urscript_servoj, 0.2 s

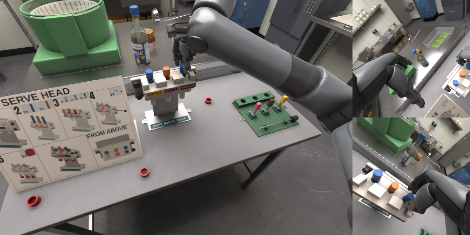R joints 67 45 -46 111 55 -87 52, 596 -21 262, 1 2 -100, 95 32 1, 34, tips 17 21 124, 26 72 125, 6 71 125, -13 41 64. L joints 101 71 -53 79 -95 96 -150, 577 193 484, 0 0 -100, -100 0 0, 96, tips 17 13 122, 29 -106 123, 6 -107 125, -18 -107 121. Torso joints 602. Base. Head 0 50. Camera 128 0 553, 65 0 -76, 0 -100 0
servoj([1.1672, 0.7769, -0.7999, 1.9458, 0.9651, -1.5191, 0.9058]) # right
rq_move(166) # right
set_thumb([0.017, 0.021, 0.124]) # right
set_index([0.026, 0.072, 0.125]) # right
set_middle([0.006, 0.071, 0.125]) # right
set_ring([-0.013, 0.041, 0.064]) # right
servoj([1.7692, 1.2449, -0.9313, 1.3767, -1.6578, 1.6753, -2.6096]) # left
rq_move(0) # left
set_thumb([0.017, 0.013, 0.122]) # left
set_index([0.029, -0.106, 0.123]) # left
set_middle([0.006, -0.107, 0.125]) # left
set_ring([-0.018, -0.107, 0.121]) # left
set_torso([0.602])
set_base([0.000, 0.000, 0.0000])
set_head([-0.0010, 0.8645])

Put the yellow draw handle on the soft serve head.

servoj([1.1672, 0.7759, -0.8008, 1.9435, 0.9645, -1.5179, 0.9049]) # right
rq_move(167) # right
set_thumb([0.017, 0.022, 0.124]) # right
set_index([0.026, 0.072, 0.124]) # right
set_ring([-0.013, 0.040, 0.067]) # right
servoj([1.7682, 1.2457, -0.9313, 1.3777, -1.6576, 1.6746, -2.6093]) # left
set_base([0.000, 0.000, 0.0003])
